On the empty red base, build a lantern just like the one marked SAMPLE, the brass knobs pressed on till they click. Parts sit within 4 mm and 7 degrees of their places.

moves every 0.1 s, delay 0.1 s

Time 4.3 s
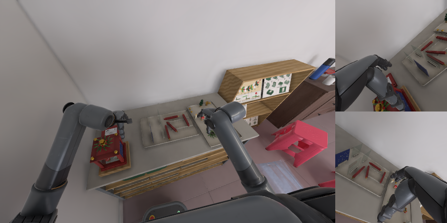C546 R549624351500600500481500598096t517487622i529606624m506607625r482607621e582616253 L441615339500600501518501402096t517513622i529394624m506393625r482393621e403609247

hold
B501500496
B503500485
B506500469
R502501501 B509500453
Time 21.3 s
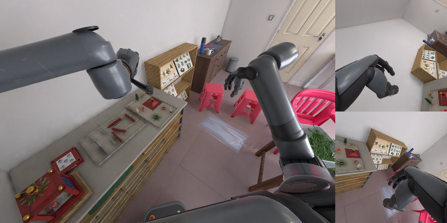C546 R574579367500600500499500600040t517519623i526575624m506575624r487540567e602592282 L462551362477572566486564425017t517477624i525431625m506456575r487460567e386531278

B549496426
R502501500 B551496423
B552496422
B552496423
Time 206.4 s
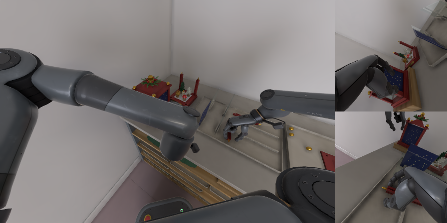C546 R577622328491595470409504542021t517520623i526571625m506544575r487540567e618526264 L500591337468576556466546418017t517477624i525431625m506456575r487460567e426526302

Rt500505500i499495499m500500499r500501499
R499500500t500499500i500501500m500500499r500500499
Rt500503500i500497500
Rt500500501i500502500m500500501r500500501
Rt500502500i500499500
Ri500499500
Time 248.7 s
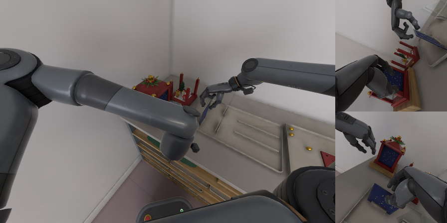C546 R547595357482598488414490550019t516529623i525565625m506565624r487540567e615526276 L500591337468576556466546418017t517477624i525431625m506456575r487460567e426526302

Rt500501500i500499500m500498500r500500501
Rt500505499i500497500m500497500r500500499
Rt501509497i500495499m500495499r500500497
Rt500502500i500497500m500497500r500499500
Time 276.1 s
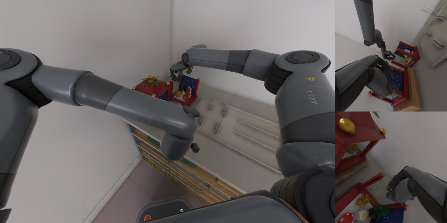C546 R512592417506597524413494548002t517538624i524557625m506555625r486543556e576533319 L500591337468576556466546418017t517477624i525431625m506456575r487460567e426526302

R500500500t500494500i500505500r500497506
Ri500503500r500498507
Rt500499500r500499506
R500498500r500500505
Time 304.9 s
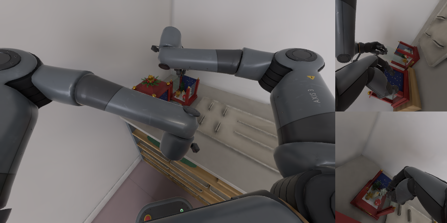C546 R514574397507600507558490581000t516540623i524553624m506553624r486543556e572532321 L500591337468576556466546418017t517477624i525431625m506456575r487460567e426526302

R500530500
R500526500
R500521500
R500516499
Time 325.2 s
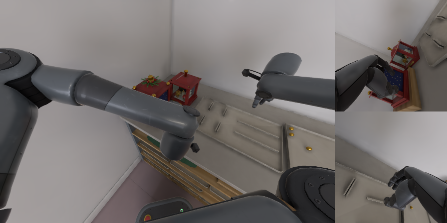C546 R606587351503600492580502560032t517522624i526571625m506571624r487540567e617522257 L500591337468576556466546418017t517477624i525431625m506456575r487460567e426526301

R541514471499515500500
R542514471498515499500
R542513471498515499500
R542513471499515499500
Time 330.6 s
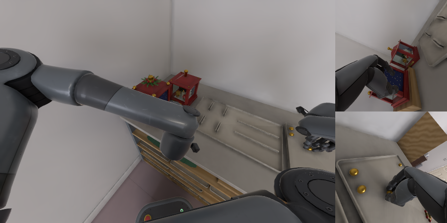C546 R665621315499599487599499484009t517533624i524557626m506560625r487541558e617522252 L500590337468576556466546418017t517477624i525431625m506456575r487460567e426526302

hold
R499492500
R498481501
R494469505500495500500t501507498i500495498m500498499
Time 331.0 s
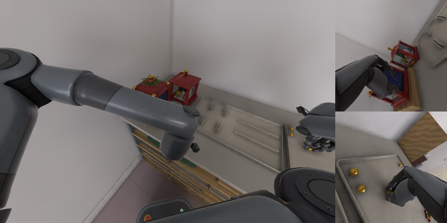C546 R665620314498599487599500484009t517532624i524557626m506559624r487542557e617522251 L500590337468576556466546418017t517477624i525431625m506456575r487460567e426526301

R487464511500489500500r500500501e497495481
R476470521500486500500r500500502
R467480530500485500500
R462486534499486500500
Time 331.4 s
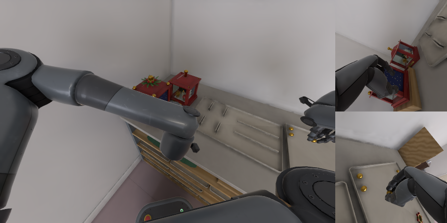C546 R659607320500599487600500497010t516532624i524557625m506559624r487542557e616520245 L500591337468576556466546418017t517477624i525431625m506456575r487460567e426526302

R461487535499486500500
R460487535500486501500
R461487534500486501500
R461487534500487500500
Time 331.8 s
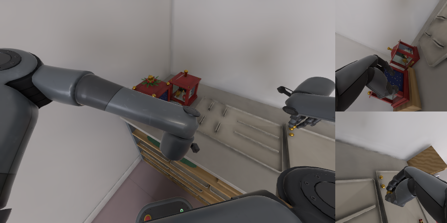C546 R643601335503599486598500519010t516532624i524557625m506559624r487542558e617521250 L500591337468576556466546418017t517477624i525431625m506456575r487460567e426526301

R461488535500486500500
R461488535501486500500
R461487534501486500500
R461487534500486501500
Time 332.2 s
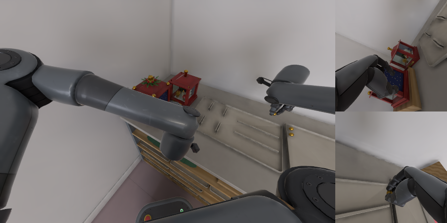C546 R626595350506599487592499538010t516532624i524557625m506559624r487542558e617523258 L500591337468576556466546418017t517477624i525431625m506456575r487460567e426526301

R462488534500487501500
R461488535500487500500
R461487535500486500500
R461487534500486500500
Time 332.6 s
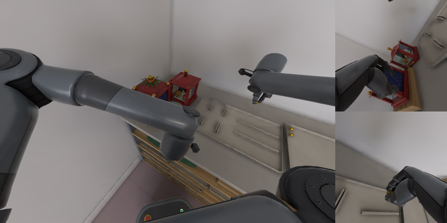C546 R609590365508599488583500556010t516532624i524557625m506559624r487542558e616527271 L500591337468576556466546418017t517477624i525431625m506456575r487460567e426526302

R461487534501486500500
R461487534501486500500e487503531
R462488534500487500500
R461487534500486500500
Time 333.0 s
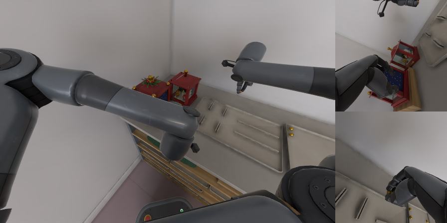C546 R592584380510599490569500573010t516532624i524557625m506559624r487542558e612529285 L500591337468576556466546418017t517477624i525431625m506456575r487460567e426526302

R461488534501486501500
R461488534501486501500t502509497
R460489533501486500500t502508498
R459489532501486500500
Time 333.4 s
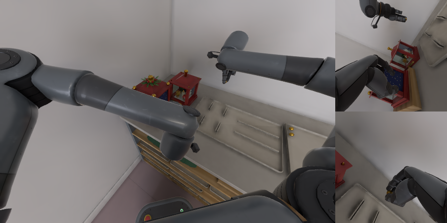C546 R575578395512599492552500585009t517532624i524557625m506559624r487542558e604531298 L500591337468576556466546418017t517477624i525431625m506456575r487460567e426526302

R458490532501486500500t502509498i500494498m500497499r500500499e472500527
R457492531500486500500
R456492530501486501500
R455494528501486501500r500501499
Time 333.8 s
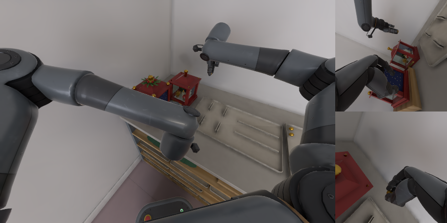C546 R556574409513599495533500594009t517532624i524557625m506559624r487542558e591532311 L500591337468576556466546418017t517477624i525431625m506456575r487460567e426526302

R455496527501487500500
R454498526501487500500
R453499525501486500500
R455504523501485500500
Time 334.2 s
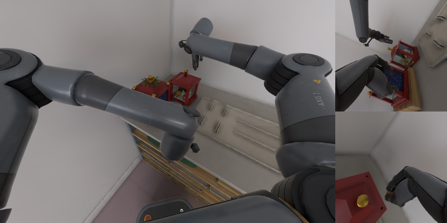C546 R536572421514599498513500599009t517532624i524557625m506559624r486543557e575534320 L500591337468576556466546418017t517477624i525431625m506456575r487460567e426526302

R461509521501486501500
R476516513501489501500e477507506
R491520505500493500500e493507502
R500513501e501506500
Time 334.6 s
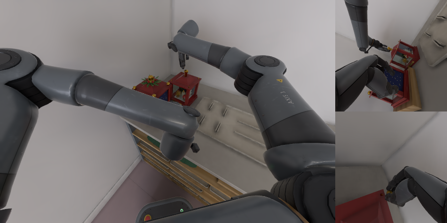C546 R520576430514599501493500600009t517532624i524557625m506559624r486543557e559537325 L500591337468576556466546418017t517477624i525431625m506456575r487460567e426526301

R502505500t501507498i500495498m500498499e502502500
Rr500499501
hold
Rr500499502
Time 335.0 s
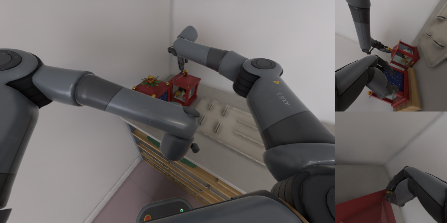C546 R520580430514599501490500600010t517532624i524557625m506559624r486543557e559539325 L500591337468576556466546418017t517477624i525431625m506456575r487460567e426526302

hold
hold
R498501499501500500500
R497503498
R498505499
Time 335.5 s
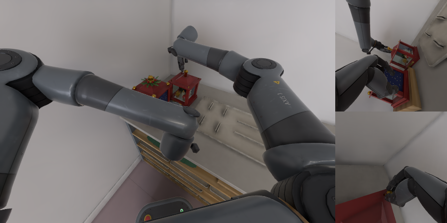C546 R520580430514599502491500600010t517532624i524557625m506559624r487542559e559539325 L500591337468576556466546418017t517477624i525431625m506456575r487460567e426526302

R500505500
R500506500
R500507499
Rt501508498
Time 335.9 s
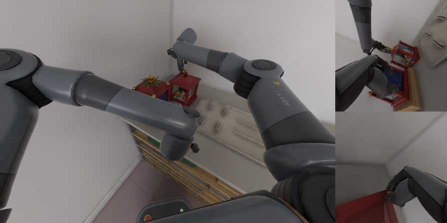C546 R519582430514599502491499600010t517532624i524557625m506559624r487542559e560540325 L500591337468576556466546418017t517477624i525431625m506456575r487460567e426526302

Rt501509498r500500499
Rt501510497m500497499
Rr500501498
hold
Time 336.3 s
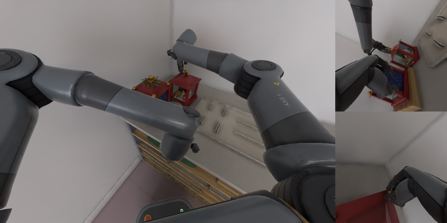C546 R519582430514599502490499600009t517532624i524557625m506560624r487542558e560540325 L500591337468576556466546418017t517477624i525431625m506456575r487460567e426526302

Ri500494498
hold
R502504500
R503503499
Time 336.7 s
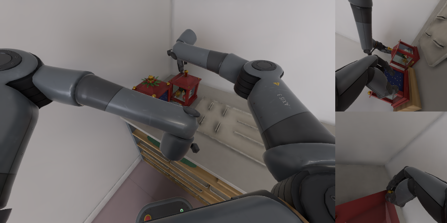C546 R519582430514599502490499600009t517533623i524557625m506560624r486543557e560540325 L500591337468576556466546418017t517477624i525431625m506456575r487460567e426526302

hold
hold
hold
hold
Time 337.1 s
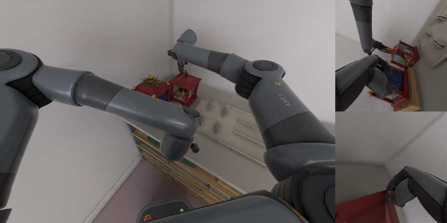C546 R520582429514599502490499600009t517533623i524557625m506560624r486543557e561540325 L500591337468576556466546418017t517477624i525431625m506456575r487460567e426526302

hold
R500504501
R499504502
R498503502
hold
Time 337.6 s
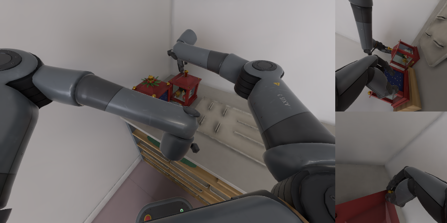C546 R519583430514599502490499600009t517533623i524557625m506560624r486543557e560540325 L500591337468576556466546418017t517477624i525431625m506456575r487460567e426526302

R499503501
hold
hold
hold
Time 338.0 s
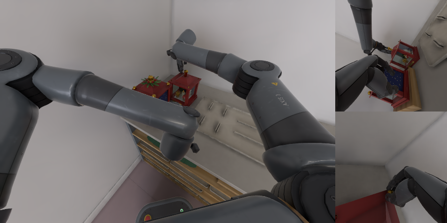C546 R519582430514599502490499600009t517533623i524557625m506560624r486543557e559540325 L500591337468576556466546418017t517477624i525431625m506456575r487460567e426526302

hold
R501500500
R501497499
R501495500
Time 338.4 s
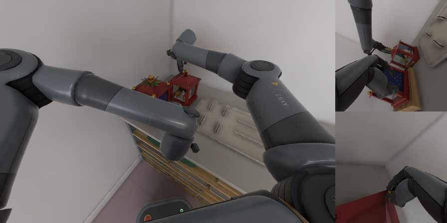C546 R519582430514599502490499600009t517533623i524557625m506560624r486543557e559540325 L500591337468576556466546418017t517477624i525431625m506456575r487460567e426526302

R500494500t500506498i500495499m500497499
R499495499r500499501
hold
Rr500499502
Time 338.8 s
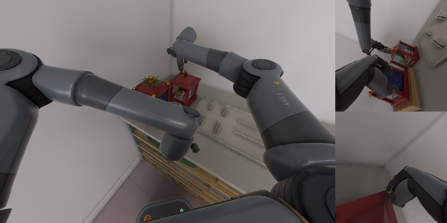C546 R519580430514599502491500600010t517532623i524557625m506560624r486543557e559539325 L500591337468576556466546418017t517477624i525431625m506456575r487460567e426526302

hold
hold
R501502499
R501503499
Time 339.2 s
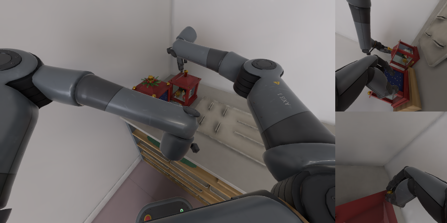C546 R519580430514599502491500600010t516532623i524557625m506560624r487542559e559539325 L500591337468576556466546418017t517477624i525431625m506456575r487460567e426526302

R501504499
R500504500
R500505500
R500504500
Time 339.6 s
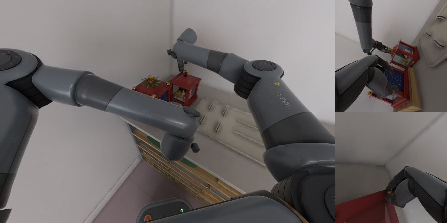C546 R519582429514599502491500600010t516532623i524557625m506560624r487542559e560540325 L500591337468576556466546418017t517477624i525431625m506456575r487460567e426526302

R500502499
hold
R500500500
hold
